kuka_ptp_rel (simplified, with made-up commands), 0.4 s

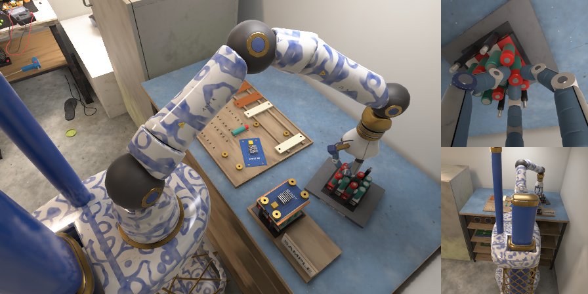R joints -8 55 -50 79 41 67 -87, 572 -196 946, -2 -1 -100, 75 66 -3, 14, tips 0 -14 146, 14 8 146, -12 7 147. Torso joints 567. Base. Camera 16 -317 1597, 38 48 -79, 79 -61 2

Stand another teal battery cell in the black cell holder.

GRIP(17.4)
SET_thumb({thumb_x 0.0, thumb_y -6.7, thumb_z 1.8})
SET_index({index_x 8.6, index_y 3.5, index_z 2.9})
SET_middle({middle_x -7.4, middle_y 3.6, middle_z 2.8})
